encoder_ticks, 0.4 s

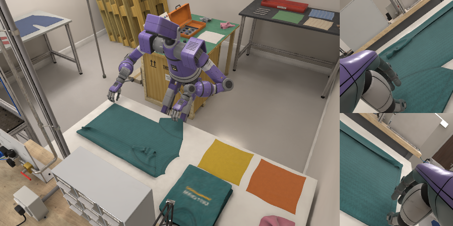R joints 23 47 -12 131 13 -62 42, 476 -248 859, 30 0 -96, 96 0 30, 24, tips 15 28 124, 21 66 125, 4 67 125, -12 68 122. L joints 4 47 -4 144 6 -62 44, 398 239 857, 29 0 -96, -96 0 -29, 26, tips 15 -27 125, 21 -69 125, 4 -68 125, -12 -68 122. Torso joints 412. Base. Camera 1493 944 2067, -62 -42 -67, -55 83 -2
2313,2587,1912,3534,2193,1339,2521,24,15,28,124,21,66,125,4,67,125,-12,68,122,2089,2586,2008,3683,2120,1344,2550,26,15,-27,125,21,-69,125,4,-68,125,-12,-68,122,412,0,0,2048

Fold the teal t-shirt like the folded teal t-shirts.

2455,2572,1839,3445,2328,1208,2467,26,15,26,124,21,67,125,4,67,125,-12,69,122,2190,2617,1958,3653,2264,1206,2532,26,15,-26,124,21,-68,125,4,-67,125,-12,-69,122,412,0,0,2048
